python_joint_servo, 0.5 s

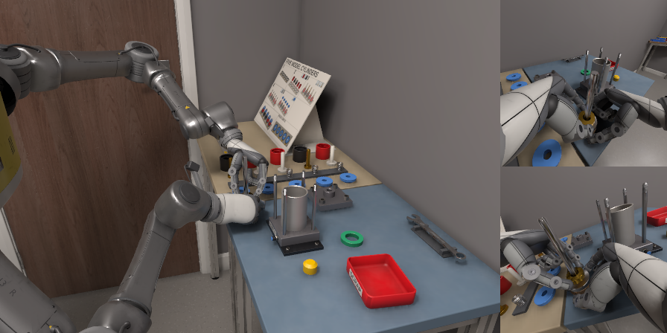R joints 31 25 -59 110 -10 -59 123, 619 51 16, 31 75 -59, 93 -38 0, 27, tips 13 20 134, 18 77 135, 7 48 68, -11 47 60. L joints 71 58 -90 111 66 -17 67, 622 59 50, -27 -55 -79, -90 43 1, 17, tips 15 -26 134, 17 -71 136, 7 -48 73, -11 -44 64. Torso joints 651. Base. Camera 444 -741 500, 21 89 -42, 97 -24 -2
right.servo_j([0.532, 0.434, -1.025, 1.913, -0.172, -1.029, 2.155])
right.gripper.move(0.027)
right.move_thumb(0.013, 0.020, 0.134)
right.move_index(0.018, 0.077, 0.135)
right.move_middle(0.007, 0.048, 0.068)
right.move_ring(-0.011, 0.047, 0.060)
left.servo_j([1.242, 1.019, -1.576, 1.934, 1.145, -0.295, 1.175])
left.gripper.move(0.017)
left.move_thumb(0.015, -0.026, 0.134)
left.move_index(0.017, -0.071, 0.136)
left.move_middle(0.007, -0.048, 0.073)
left.move_ring(-0.011, -0.044, 0.064)
torso.move(0.651)
base.move(0.000, 0.000, 0.000)

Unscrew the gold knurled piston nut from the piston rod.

right.servo_j([0.532, 0.431, -1.027, 1.908, -0.177, -1.029, 2.155])
right.gripper.move(0.012)
right.move_thumb(0.017, 0.045, 0.129)
right.move_index(0.019, 0.052, 0.128)
right.move_ring(-0.011, 0.046, 0.061)
left.servo_j([0.982, 0.996, -1.310, 2.011, 0.703, -0.541, 1.562])
left.gripper.move(0.002)
left.move_thumb(0.015, -0.037, 0.131)
left.move_index(0.019, -0.058, 0.132)
left.move_middle(0.007, -0.048, 0.068)
left.move_ring(-0.011, -0.046, 0.060)
